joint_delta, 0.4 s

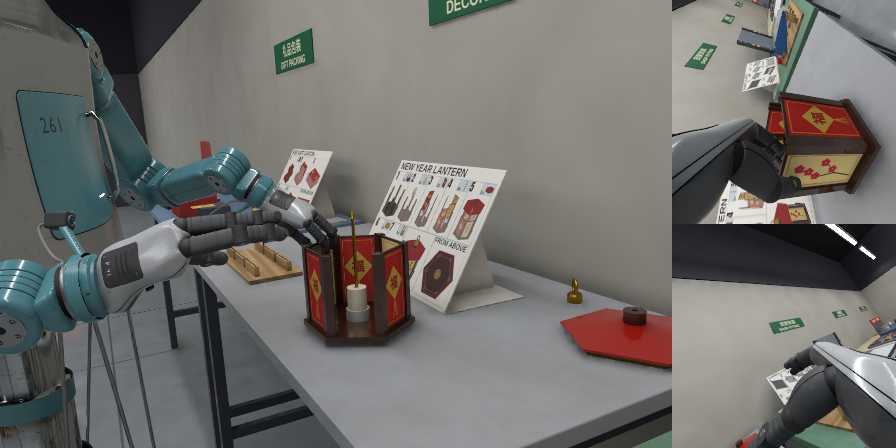R joints -32 14 0 125 32 9 44, 380 -224 265, 78 61 -13, 60 -68 43, 96, tips 15 -12 123, 21 106 124, 4 106 125. L joints 9 37 -34 120 -1 -60 -1, 453 224 147, 45 39 -80, -75 66 -10, 20, tips 15 -29 124, 21 -64 126, 4 -65 126. Torso joints 457. Base. Camera 465 -773 385, 2 98 -19, 100 -4 -7

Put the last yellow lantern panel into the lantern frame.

L508542550574556420509501t500500500i500500500m500500500 B500500500
